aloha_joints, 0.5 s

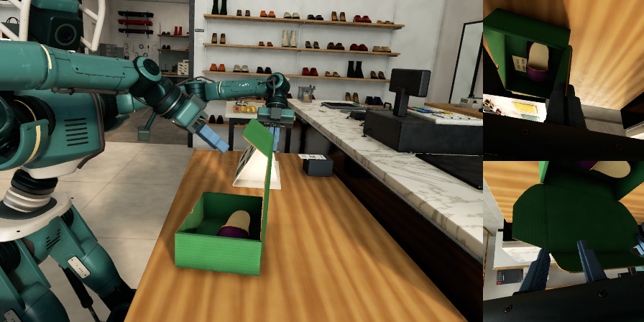R joints 132 52 -114 123 -101 49 47, 491 -127 306, 67 35 -66, -52 85 -7, 40. L joints 97 35 -87 55 -61 88 -66, 597 205 232, 0 -50 -87, 100 3 -2, 3. Torso joints 354. Base. Camera 634 -893 484, -11 96 -26, 99 13 5
[1.700, 0.614, -1.521, 0.960, -1.070, 1.544, -1.150, 0.02, 2.301, 0.909, -1.998, 2.154, -1.765, 0.860, 0.822, 0.37, 0.354, 0.000, 0.000, 0.000]

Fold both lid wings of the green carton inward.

[1.698, 0.611, -1.523, 0.957, -1.069, 1.545, -1.152, 0.04, 2.090, 0.988, -1.839, 1.726, -1.075, 1.055, -0.425, 0.37, 0.355, 0.000, 0.000, 0.000]
